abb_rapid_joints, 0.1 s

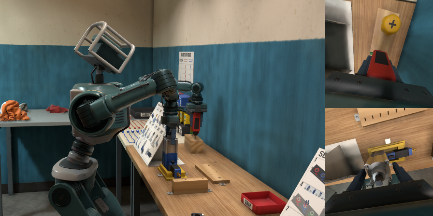R joints 116 4 -106 102 -67 72 -108, 348 59 151, 0 0 -100, 32 -95 0, 76. L joints 120 66 -122 84 102 -88 -63, 471 452 156, -1 1 -100, 98 21 -1, 42. Torso joints 356. Base. Camera 433 -1677 548, -7 99 -14, 100 7 2
T_ROB_R: MoveAbsJ [115.6,3.9,-105.6,101.7,-66.8,72.4,-107.8], vmax, fine, tool0;
T_ROB_R: g_MoveTo 76.1;
T_ROB_L: MoveAbsJ [120.1,66.0,-121.8,84.0,101.6,-88.2,-63.4], vmax, fine, tool0;
T_ROB_L: g_MoveTo 41.8;
Set_torso [356.5];
Set_base [0.0,0.0,0.0];

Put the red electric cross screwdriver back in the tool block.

T_ROB_R: MoveAbsJ [115.6,4.0,-105.7,101.8,-66.8,72.4,-107.8], vmax, fine, tool0;
T_ROB_R: g_MoveTo 36.2;
T_ROB_L: MoveAbsJ [120.1,66.5,-121.6,84.2,101.7,-87.8,-64.1], vmax, fine, tool0;
T_ROB_L: g_MoveTo 65.8;
Set_base [0.0,-0.2,0.0];
